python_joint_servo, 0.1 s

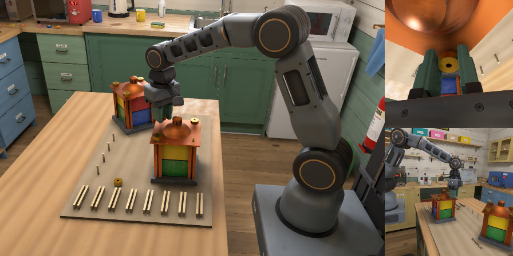R joints 31 23 95 0 62 -164, 465 -242 179, 0 -1 -100, 73 68 0, 23. Torso joints 512. Base. Camera 363 598 649, 1 -86 -52, -100 -4 5
arm.servo_j([0.539, 0.399, 1.652, -0.004, 1.083, -2.858])
arm.gripper.move(0.023)
torso.move(0.512)
base.move(0.000, 0.000, 0.000)

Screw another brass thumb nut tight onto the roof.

arm.servo_j([0.539, 0.401, 1.653, -0.003, 1.081, -2.840])
arm.gripper.move(0.000)
